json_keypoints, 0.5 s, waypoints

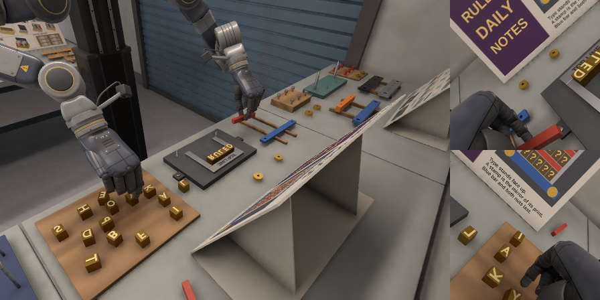R 424 -257 903, 0 1 -100, 100 8 0, 15, tips 15 26 124, 15 68 126, 7 44 74, -10 40 66, -21 39 60. L 412 156 921, -1 0 -100, -99 15 1, 0, tips 15 -35 124, 16 -57 125, 6 -44 65, -10 -41 57, -21 -41 52. Base. Camera 826 -433 1305, -51 63 -59, 75 66 5
{"right": {"points": [423.6, -258.0, 1023.4, 406.3, -258.5, 903.3, 441.2, -255.8, 903.4], "thumb": [14.8, 25.7, 124.0], "index": [14.8, 67.7, 125.5], "middle": [6.7, 43.7, 73.6], "ring": [-9.6, 40.3, 66.1], "little": [-21.3, 38.9, 59.6]}, "left": {"points": [413.1, 155.8, 1041.3, 402.2, 157.6, 921.3, 422.4, 154.6, 921.2], "thumb": [15.1, -35.4, 124.2], "index": [16.4, -57.3, 125.3], "middle": [6.4, -44.3, 64.7], "ring": [-10.2, -40.8, 57.4], "little": [-21.4, -40.9, 52.0]}, "base": [0.0, 0.0, 0.000]}

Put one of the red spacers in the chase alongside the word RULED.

{"right": {"points": [423.6, -257.8, 1023.3, 406.4, -258.2, 903.2, 441.2, -255.6, 903.3], "thumb": [15.0, 26.3, 124.0], "index": [14.8, 67.4, 124.7], "middle": [6.7, 43.9, 73.8], "ring": [-9.7, 40.1, 65.7], "little": [-21.1, 39.0, 59.2]}, "left": {"points": [417.0, 22.1, 1039.8, 407.8, 26.2, 919.8, 425.9, 17.5, 919.8], "thumb": [16.3, -48.0, 120.3], "index": [17.8, -46.1, 121.3], "middle": [6.4, -45.3, 63.1], "ring": [-10.0, -42.0, 56.2], "little": [-21.0, -40.9, 51.8]}, "base": [-0.1, 0.1, 0.000]}
